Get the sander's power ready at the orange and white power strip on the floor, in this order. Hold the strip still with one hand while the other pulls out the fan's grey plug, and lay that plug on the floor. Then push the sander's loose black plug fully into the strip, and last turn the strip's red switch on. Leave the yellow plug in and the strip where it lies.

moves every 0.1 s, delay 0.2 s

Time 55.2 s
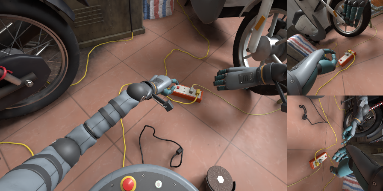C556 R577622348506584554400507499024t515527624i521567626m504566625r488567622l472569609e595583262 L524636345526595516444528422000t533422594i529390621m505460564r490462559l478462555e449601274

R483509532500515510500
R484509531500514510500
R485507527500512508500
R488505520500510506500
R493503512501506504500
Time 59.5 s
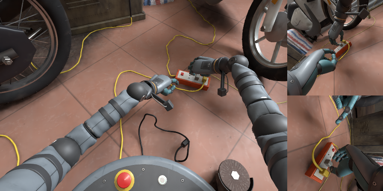C556 R566634376523584548406506534024t515527624i521567626m504566625r488567622l472569609e575579283 L525631346526595516444528422000t533422594i529390621m505460564r490462559l478462555e449596275

R501510501
R501510500t500502500i500496500m500497500r500497500l500497500
R501507499t501499500i500494499m500495500r500495500l500495500
Ri500493499m500495500r500495500l500495500
R501502498i500494500m500495500r500495500l500494500
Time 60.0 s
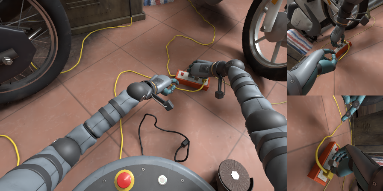C556 R566639377523584549406506534021t513529624i521565626m504565625r488566622l472568609e571579286 L525631346526595516444528422000t533422594i529390621m505460564r490462559l478462555e449596275

R502502497i500501500m500495500r500495500l500494500
Ri500501500m500497500r500495500l500494500
Rt503516496i499491497m500496498r500495500
Rt506534486i499481492m500492495
R501501498t508545475i499474488m501487493
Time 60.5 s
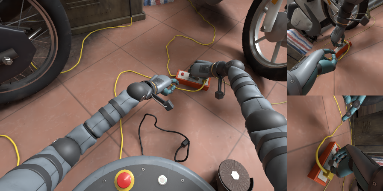C556 R566639377523584549406506534018t513528624i521562625m504560626r488558622l472559609e571579286 L525631346526595516444528422000t533422594i529390621m505460564r490462559l478462555e449596275

Rt508543476
R500501498t508543476i499473487m501485493r500499500l500499500
Rt508542477
hold
hold
R496501491
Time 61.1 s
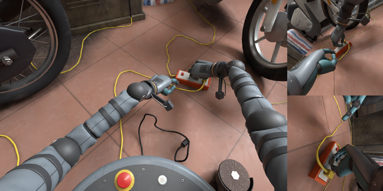C556 R566639377523584549406505534013t514532623i521561625m504561625r488554622l472557609e571579286 L525631346526595516444528422000t533422594i529390621m505460564r490462559l478462555e449596275

R492501484
R489502480
R488503479
R489501480
R489501480 L501501500
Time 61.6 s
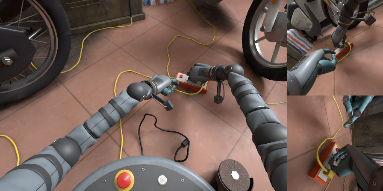C556 R563639372523584549406505535013t514532623i521561625m504561625r488554622l472557609e576583279 L525631346526595516444528422000t533422594i529390621m505460564r490462559l478462555e449596275

R489501480 L505508505
R489501480 L510516510500500501500
R490501481 L512520512
R491501483 L512522513499499501500
R494501489 L511520511e519488511
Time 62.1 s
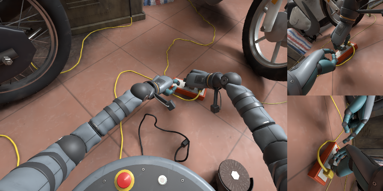C556 R558639362523584549406505535013t514532623i521561625m504560625r488554622l472557609e581588270 L528636349525596515444528422000t533422594i529390621m505460564r490462559l478462555e453595276

R497501495 L509518508e514487512
L505515505e510490509
L503514502e508493506
Rt506542477 L501512499e505496503
L499511498e503498501
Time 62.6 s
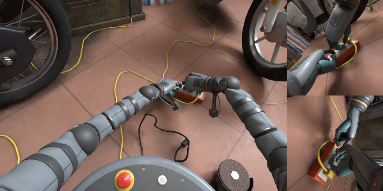C556 R556639359523584549406505535013t514532623i521561625m504560625r488554622l472557609e583589266 L532647353524596515444526421000t533422594i529390621m505460564r490462559l478462555e462589282

L498513496e503499500
L498515495
hold
L497512496
R498501498
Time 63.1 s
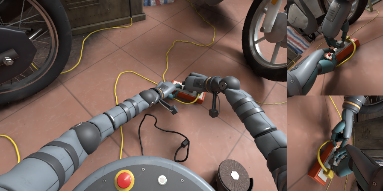C556 R556640359523584549406506535013t514532623i521561625m504560625r488554622l472557609e583589267 L533650354528594518445531422000t533422594i529385619m505460564r490462559l478462555e463589283

L498510496
Li499506503
Li498507503
Li498508504
R498498498t505541477i498472487
R499495498 Li498509504
R499492499 Li498511505
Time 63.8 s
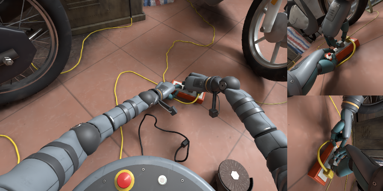C556 R556639359523584549407505535013t514532623i521561625m504560625r488554622l472557609e583589267 L533650354529594519445532423000t533422594i529385619m505460564r490462559l478462555e463589282

R498489499 Li498512505
R498486499 Li498513505
R498483500 Li498512505
R498482501t503540478i497470485m501484492 Li498513505
R498480502 Li497513505
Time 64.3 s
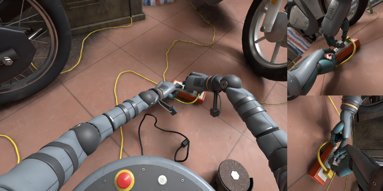C556 R556638358524585548406506535013t516533623i522562626m504561626r488554622l472557609e583589266 L533649354529594519445533423000t533422594i530387620m505460564r490462559l478462555e462589282

R497477502
R498477501 Li496514505
R500489499t504533484i497475488m500483492 L496511496
Rt505527489i498479491m500484493 Li496515505
Ri497479491 Li496516505
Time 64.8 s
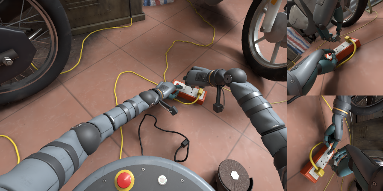C556 R556629359523584549406506534013t511534622i523560626m504563626r488554622l472557609e586587267 L534650354529594518445532423000t533422594i530386620m505460564r490462559l478462555e463589282

Ri496481492
Rt507530488m501485493 Li496517505
Li496518505
Li496519505
R500500501 Li496520505
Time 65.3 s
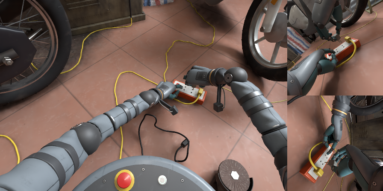C556 R556629359523584549406506534014t511531623i523559625m504562626r488554622l472557609e586587267 L534650354529594518445532423000t533422594i529387620m505460564r490462559l478462555e463589282

Rt508531487m500486493 Li496520505
Li496520505
Li496520505
hold
R502494498 L495509496i496520505
R507486496 L498504498i496521505e502494506
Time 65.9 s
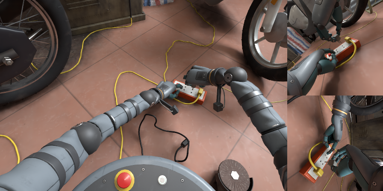C556 R556629359523584549406506534014t513531624i523559625m504561625r488554622l472557609e585587267 L534649354529594518445532423000t533422594i529389620m505460564r490462559l478462555e464589283

R516484492500502503500 L498497498e497492508
R526489486499504508500 L494492496i497520505e488495507
R533495481498506511500 L491489494i498516503
R537499479498508513500 L489487495499498503500i499512502
R538502479498508514500t508531487i496480492 L489488497501495504500i500504501
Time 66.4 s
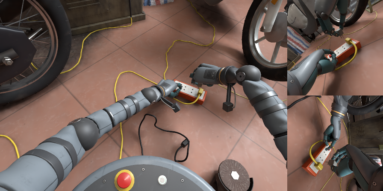C556 R562624355519586547407501537014t513531624i523559625m504561625r488554622l472557609e591584263 L534647353526595516445529422000t533422594i526401624m505460564r490462559l478462555e461587285

R538506477498508514500e509500475 L488492501503491506500i502489498
R536511476498508514500e504504476 L488497503503490506500i503484497
R534517474498507512500t506534485i502479491 L491499503503491505500i503485497
R531521474499506510500t504533485m501490495 L494503502502494503500i502488497
R528523475499505510500t502532486m501491496 L497509501
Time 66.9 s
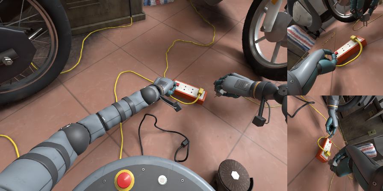C556 R582627343502590543416478550014t516531624i517560626m503558624r488554622l472557609e598583248 L527642353516596521452526417000t533422594i527402625m505460564r490462559l478462555e456590282

R520525481498504508500 L499513502
R510525490 L500515501
R502521497t506532487m501487494 L500512500501500500500
R500516500
R500511500t503517495i497490496m500493497
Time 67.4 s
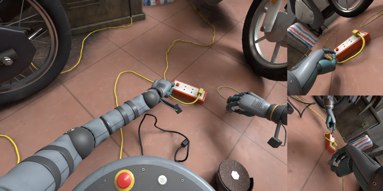C556 R594639332491591541425467557014t513531624i524559625m504561626r488554622l472557609e596587242 L525647354512596523455526415000t533422594i529390622m505460564r490462559l478462555e459591280

R500505500t499500500i500501500m499500500
Rt500499500m499501500r500501500l500501500
Ri501502500m500502500r500502500l500502500
Rt501500499i501502500m500502500r500503500l500503500 Li500502500
Rt501499499i500503500m500503500r500504500l500504500
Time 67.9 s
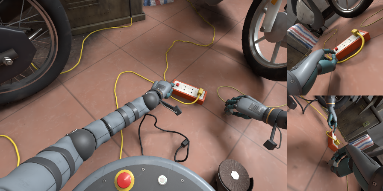C556 R595644332492591541425467557018t512528624i524560625m504562626r488554622l472557609e594588245 L526648355513596525455528415000t533422594i529389621m505460564r490462559l478462555e459592279

Rt502494500i499510500m500508500r500513500l500510500 Li500503501
Rt503492500i498510500m499511499l499514500
Rt503493500i498508500m499509499r500510500l499512500
Rt501498500i498503500m500503500r500507500l501507500
Rt500501500m500499500r500504500
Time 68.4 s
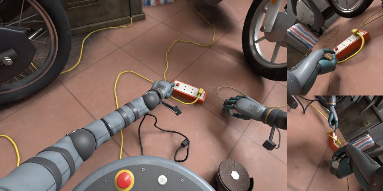C556 R594645332492591541425468557035t514521624i523570625m504572625r488567622l472570610e594589245 L526648355513596525455528415000t533422594i529389621m505460564r490462559l478462555e459592279

Rt500502501 Li500504502
Rm500498500
hold
Rt500501500
hold
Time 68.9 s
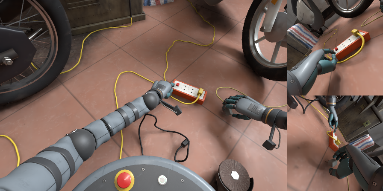C556 R594645332492591541425468558036t515521625i521572625m504573625r487572622l473574609e594589245 L526648355513596525455529415000t533422594i529390621m505460564r490462559l478462555e459592279

hold
R501488497t500499500i500502500m500501500r500502500l500502500
R501477493
R497474491r500501500 Li501504501
R491477488500501500500
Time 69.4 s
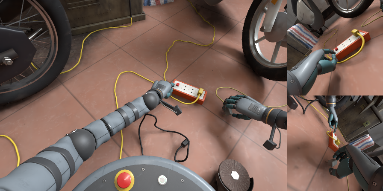C556 R594643331492591541425468557036t515521625i521572625m504572625r487573622l473575610e595588243 L526648355513596525455529415000t533422594i529390621m505460564r490462559l478462555e459592279

R479484482499502500500e504495472
R468491477498503500500
R461496475497503500500
R459497473497503500500
R459497473497503500500e501491474 Li500504501
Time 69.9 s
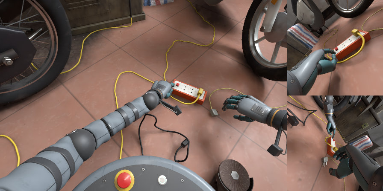C556 R586633323494592539426469560038t515521625i521574625m504573625r487574622l473576610e599583229 L525648355513596525456529415000t533422594i529390621m505460564r490462559l478462555e459592279

R458497473497503500500e499493477
R457497473497503500500e494498479
R458496472497503501500 L499503499i499505502
R459496473498503501500
R462498476498503500500
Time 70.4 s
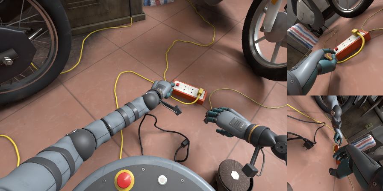C556 R561631307497594534430474567038t515521625i521574625m504573625r487574622l473576610e597580212 L526648355513596525456528415000t533422594i529390621m505460564r490462559l478462555e459592279

R470498481498503499500
R479498486498502500500e482509488
R489499492
hold
hold
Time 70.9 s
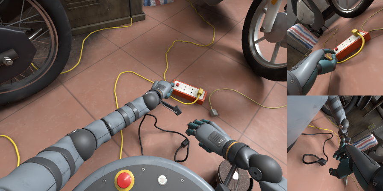C556 R546630296498595531434476571038t515521625i521574625m504573625r487574622l473576610e585587204 L526648355513596525456529415000t533422594i529390621m505460564r490462559l478462555e460592279

R500500500
R500501501499500499500t500501500r500499500l500499500 Li500504502
R502506507495501499500i500499500m500499500e493513511
R503511513491502498500e488522521
R503513515490503498500
R503515513490503498500
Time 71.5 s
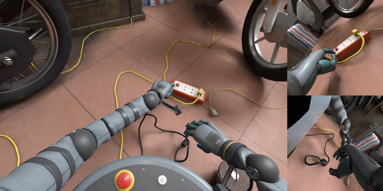C556 R545632297499596527434479572037t515521625i521574625m504573625r487573622l473575609e584589205 L526648355513596525456529415000t533422594i529390621m505460564r490462559l478462555e460592279

R501518508492501499500
R500519504495500499500
R497517500498500499500
R494513497500500498500
R491508494502500497500
